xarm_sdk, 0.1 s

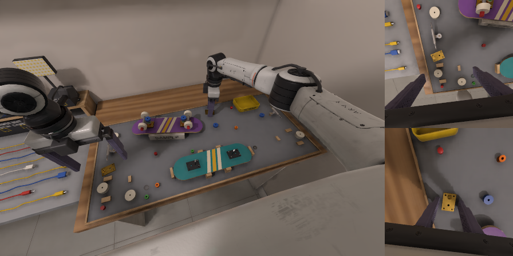R 627 -258 823, 0 0 -100, -95 32 0, 50. L 400 200 947, 0 0 -100, 0 -100 0, 128. Base. Camera 143 -21 1348, 59 -17 -79, -28 -96 0
right.set_servo_cartesian([626.5, -258.2, 823.3, 179.7, 0.0, -108.7])
right.set_gripper_position(331)
left.set_servo_cartesian([400.0, 200.4, 947.4, -180.0, 0.0, 0.0])
left.set_gripper_position(850)
base.move(0.0, 0.0, 0.0)

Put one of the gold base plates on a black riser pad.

right.set_servo_cartesian([626.7, -257.8, 820.9, 180.2, 0.1, -108.1])
left.set_servo_cartesian([400.0, 200.3, 947.5, -180.0, 0.0, 0.0])
base.move(-0.2, 0.0, 0.0)
